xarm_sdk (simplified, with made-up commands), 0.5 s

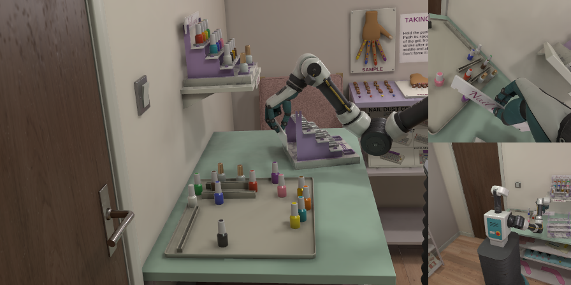R 590 -310 165, 1 1 -100, 98 22 1, 0, tips 14 39 124, 23 53 125, 6 53 125, -10 43 56, -22 42 51. Base. Camera 483 1395 691, 18 -93 -31, -98 -16 -8
arm.set_servo_cartesian([590.3, -310.2, 165.0, 179.3, -0.2, 102.7])
arm.set_gripper_position(0)
arm.move_thumb(14.3, 38.8, 123.8)
arm.move_index(23.5, 53.0, 125.1)
arm.move_middle(5.5, 53.2, 125.0)
arm.move_ring(-9.9, 42.8, 56.0)
arm.move_little(-21.8, 41.6, 50.6)
base.move(0.0, 0.0, 0.0)

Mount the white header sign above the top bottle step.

arm.set_servo_cartesian([588.1, -342.9, 195.6, 179.1, 0.0, 102.8])
arm.set_gripper_position(1)
arm.move_thumb(15.5, 51.2, 119.6)
arm.move_index(22.4, 46.8, 123.1)
arm.move_middle(5.3, 46.7, 121.9)
arm.move_ring(-10.0, 43.0, 55.9)
arm.move_little(-21.3, 41.2, 50.9)
